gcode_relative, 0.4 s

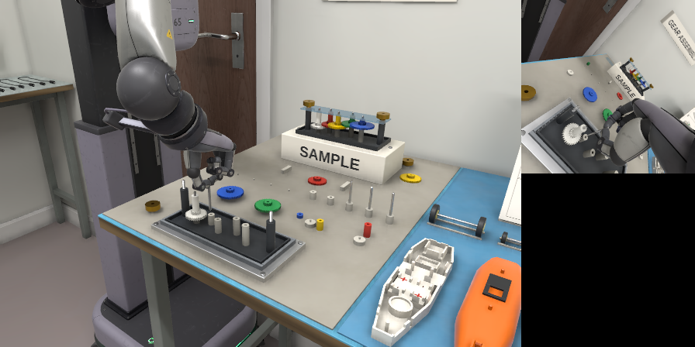R 427 -248 74, -2 6 -100, -1 100 6, 0, tips 15 33 90, 16 45 91, 6 38 52, -8 36 47. Base. Camera 822 -649 342, -55 73 -40, 80 60 0

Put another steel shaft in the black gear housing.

G91 G1 X1.0 Y0.7 Z-2.8 A-0.3 B-0.3 C0.0 S0.0
